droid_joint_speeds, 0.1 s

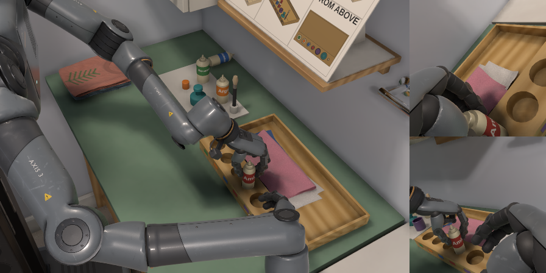R joints 18 54 -5 68 116 -83 -27, 527 -362 178, -32 70 -64, 87 48 8, 50, tips 16 14 124, 27 80 124, 6 80 125, -16 80 121. L joints 54 -1 -73 60 15 -65 76, 585 -176 91, 0 1 -100, -99 13 0, 24, tips 17 -25 124, 25 -66 125, 6 -65 124, -13 -42 57. Torso joints 743. Camera 261 -930 991, 19 70 -69, 96 -27 -1

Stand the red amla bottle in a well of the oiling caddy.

[0.01, -0.01, 0.00, -0.01, 0.00, 0.00, -0.01, 0.48, 0.000, 0.000, 0.000, 0.000, 0.000, 0.000, 0.000, 0.000, 0.000, 0.000, 0.000, 0.000, 0.07, 0.01, -0.13, -0.06, 0.09, 0.08, 0.09, 0.90, 0.000, 0.000, 0.000, 0.000, 0.000, 0.000, 0.000, 0.000, 0.000, 0.000, 0.000, 0.000, 0.003]
